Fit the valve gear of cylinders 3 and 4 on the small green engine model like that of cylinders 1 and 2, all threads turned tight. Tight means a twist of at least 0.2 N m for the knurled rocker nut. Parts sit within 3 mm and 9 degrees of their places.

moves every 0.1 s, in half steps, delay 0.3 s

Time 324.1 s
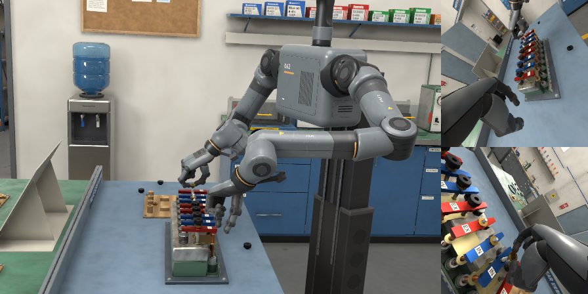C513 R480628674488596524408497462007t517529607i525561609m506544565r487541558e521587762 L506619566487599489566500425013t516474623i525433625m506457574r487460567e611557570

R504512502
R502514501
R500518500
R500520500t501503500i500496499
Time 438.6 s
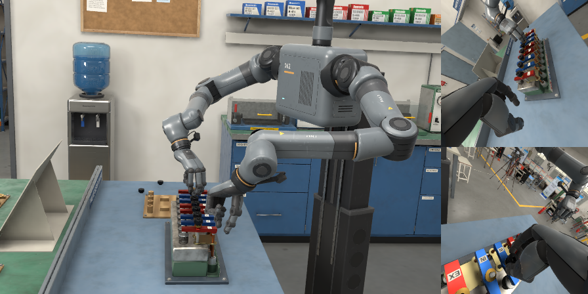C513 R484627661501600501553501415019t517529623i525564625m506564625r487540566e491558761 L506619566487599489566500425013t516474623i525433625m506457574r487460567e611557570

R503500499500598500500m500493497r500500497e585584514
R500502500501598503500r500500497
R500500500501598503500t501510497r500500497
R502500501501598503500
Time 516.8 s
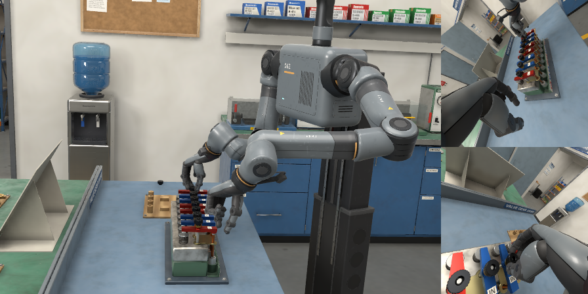C513 R482628672500600500426500567017t516530623i525564624m506563624r486542556e544599732 L506619566487599489566500425013t516474623i525433625m506457574r487460567e611557570

R499500497500494500500t500499500i500501500m500501500
R498498499500488500500t500499500i500501500m500501500
R498500499501456498500t500498500i500502500m500502500
R500500500501420498500e478492592
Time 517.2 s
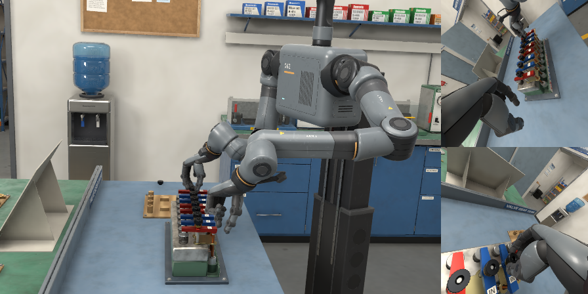C513 R482628672500600500425500566019t516529623i525564624m506564624r486542556e543599732 L506619566487599489566500425013t516474623i525433625m506457574r487460567e611557570

R504500502499404497500i500501500
R503500504498400499500
R503500504500400500500e461458613
R502500501500400500500r500500501
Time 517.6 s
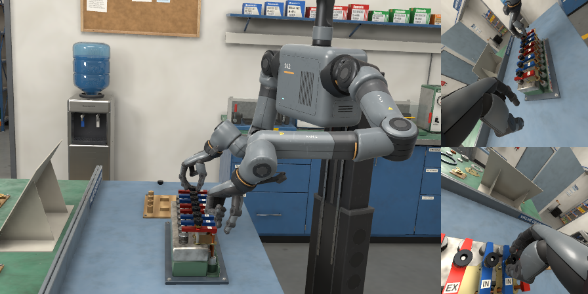C513 R482627672500600501405500531023t516527623i525566624m506566624r486542556e541598742 L506619566487599489566500425013t516474623i525433625m506457574r487460567e611557570

R500500500499402497500
R500500500499402497500m500501500r500499504e434424583
R499500502498402499500t501499500i500501500r500499505
R498498504498402499500m500502500r500499505
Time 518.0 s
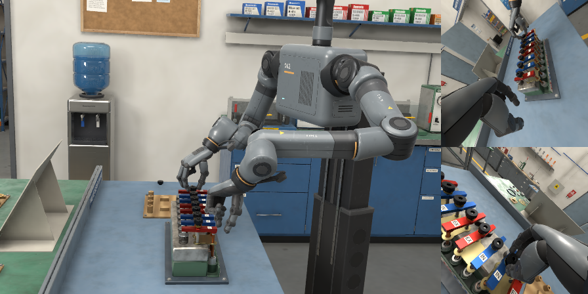C513 R482628672500600501409500458023t516527623i525566624m506566624r486542557e533590766 L506619566487599489566500425013t516474623i525433625m506457574r487460567e611557570

R499498502499402497500r500499506
R497498501499402497500i500501500r500499505
R496498500499404497500
R496498500499410497500e430440465
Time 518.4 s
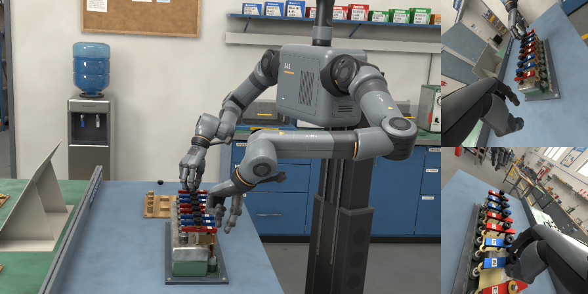C513 R483628673499600501461501408025t517526623i525567624m506567624r487541562e517572780 L506619566487599489566500425013t516474623i525433625m506457574r487460567e611557570

R496496498498442499500
R503498499499478497500m500501501
hold
hold
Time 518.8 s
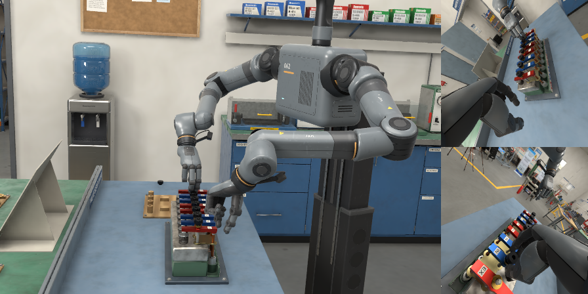C513 R482628673499600501528501404025t517526623i525568624m506567624r487540566e499554777 L506619566488599489566500425013t516474623i525433625m506457574r487460567e611557570

R500500500t500502500i500499500m500499500
R498500499500502500500t500504500i500496500m500495500
R498500499500506500500t500504500
R500500500500516500500t500504500i500496500m500495500
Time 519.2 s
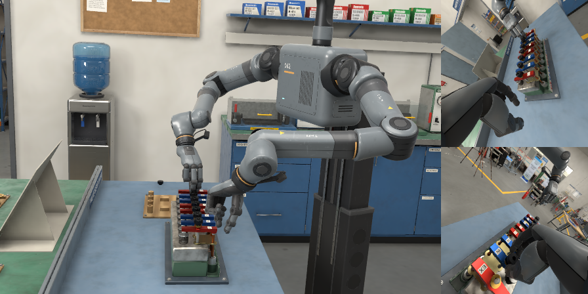C513 R483628673500600500532500405025t517526623i525568624m506568625r487540566e497553776 L506619566487599489566500425013t516474623i525433625m506457574r487460567e611557570

R500500500502546501500t500501500i500499500m500499500
R502502501502576501500t501505499i500498500m500498499r500500499
R504500500499592502500t501510497i500496498m500497498r500500497
R503500499497596501500t502511497i500495498m500496498
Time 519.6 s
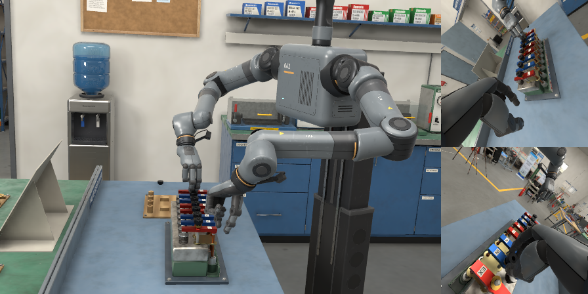C513 R482628673500600501522501402019t517529624i525565625m506563625r487540566e498553777 L506619566488599489566500425013t516474623i525433625m506457574r487460567e611557570

R501500498499598502500t502511497i500494498m500494498r500500497
R502498496499600502500r500500497
R502498496499600502500
R499500497501598503500r500500497
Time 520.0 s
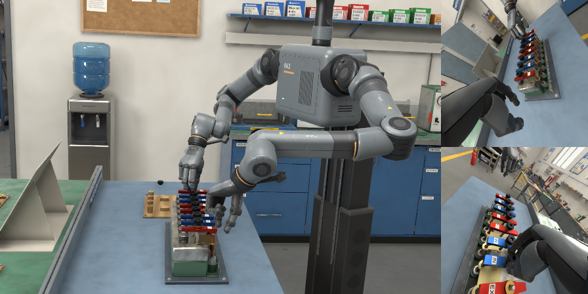C513 R483628673501600501456501410017t516531623i525565624m506563624r487540564e512566781 L506619566487599489566500425013t516474623i525433625m506457574r487460567e611557570

R499500497501598503500
R499498497502600501500r500501497e548562399
R499500497502600501500
R497500496502598501500
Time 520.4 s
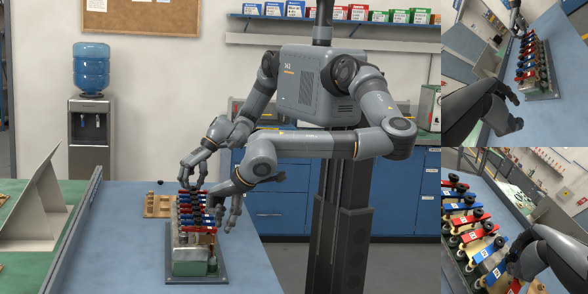C513 R482628672501600500407501464017t517530623i525564624m506562624r487540560e530586771 L506619566487599489566500425013t516474623i525433625m506457574r487460567e611557570

R497498496502598501500r500501499e527526384
R499498497502594501500
R499500497500562500500
R499500497500524500500
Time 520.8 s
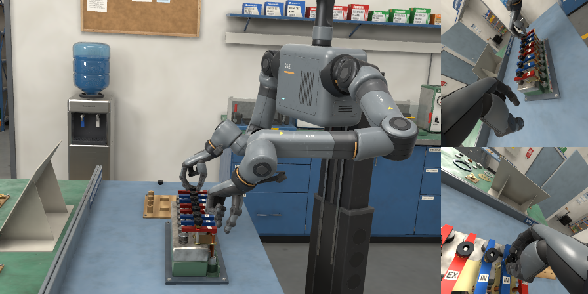C513 R482628672501600500407501536017t516530623i525564624m506562624r487541558e539597748 L506619566487599489566500425013t516474623i525433625m506457574r487460567e611557570

hold
hold
R499498497501498498500t502509498i500496499m500496498r500501499
R499498497501496498500t501503499i500499499m500498499
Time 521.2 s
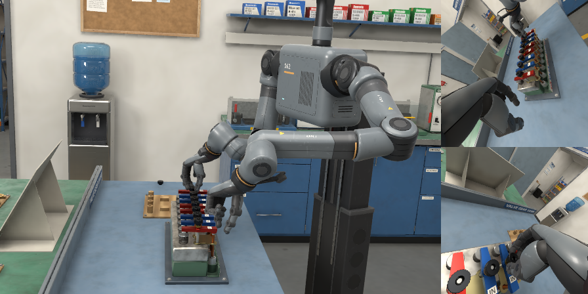C513 R482628672500600500426500568017t516530623i525564624m506563625r487542557e543599733 L506619566487599489566500425013t516474623i525433625m506457574r487460567e611557570

R498500499500496500500t500499500i500501500m500501500r500499500
R498500499500488500500t500499500i500501500m500501500r500499501
R500498500500454500500t500498500i500502500m500502500e485496553
R500500500500420500500i500502500m500502500
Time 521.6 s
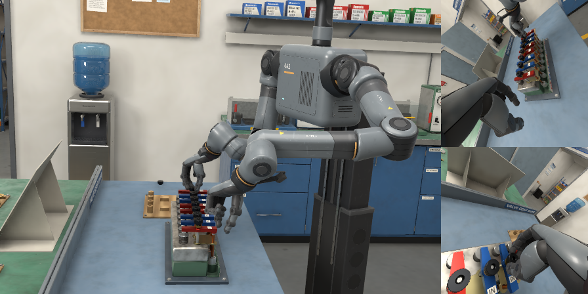C513 R482628672501600500425500566018t516529623i525565624m506563625r486543556e542599733 L506619566487599489566500425013t516474623i525433625m506457574r487460567e611557570

R501500503500406500500
R503500504500404500500t500499500i500499500e466468613
R503500504498400499500i500499500
R501500503499400497500
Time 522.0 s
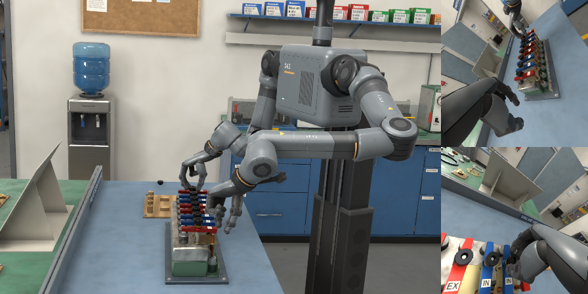C513 R482628672500600501405500530023t516527623i525567624m506566625r487542557e540598744 L506619566487599489566500425013t516474623i525433625m506457574r487460567e611557570

R499500502500402500500m500502500r500500502e445434591
R499500502500402500500r500499503
R499500502499402497500i500501500r500499504
R497498501499402497500r500499503
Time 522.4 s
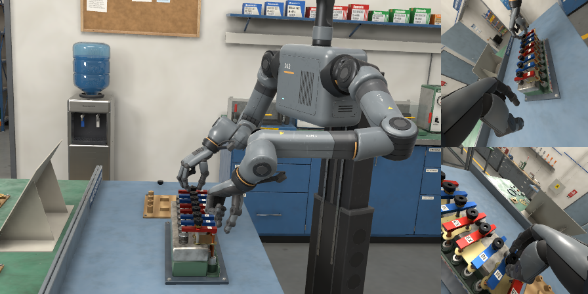C513 R483628672500600501409501458023t516527623i525566624m506566625r487542558e532589767 L506619566487599489566500425013t516474623i525433625m506457574r487460567e611557570

R497498501498402499500r500500503
R496498503498404499500r500500504
R495498502499404497500i500501501
R493498501501412498500r500500503
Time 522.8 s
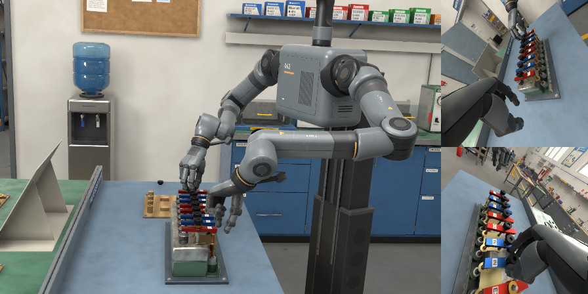C513 R483628672499600501462501408024t516526623i525567624m506568625r487541562e516571780 L506619566487599489566500425013t516474623i525433625m506457574r487460567e611557570

R496496498499442497500t501499500
R503498499499478497500
hold
Rm500503501
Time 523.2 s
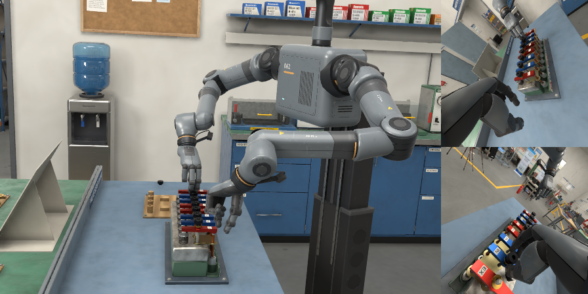C513 R482628673499600501528501404025t516526623i525568625m506566624r487541566e497552777 L506619566488599489566500425013t516474623i525433625m506457574r487460567e611557570

Rt500502500i500496499m500499500
Rt500504500i499494499m500496500
Rm500495500
R498500499500506500500t500504500i500501500m500496500
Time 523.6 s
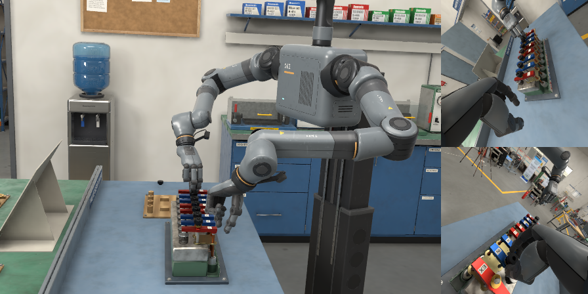C513 R483628673500600500532500405025t517526623i525568625m506567625r487541566e496551776 L506619566487599489566500425013t516474623i525433625m506457574r487460567e611557570

R497500501500514500500t500501500i500499500m500500499
R499500502500540500500t500505499i500498500m500499499r500500499
R502500501500570500500t500507498i500495499m500497499r500500497e549540531
R503500499500588500500t501507498m500496499
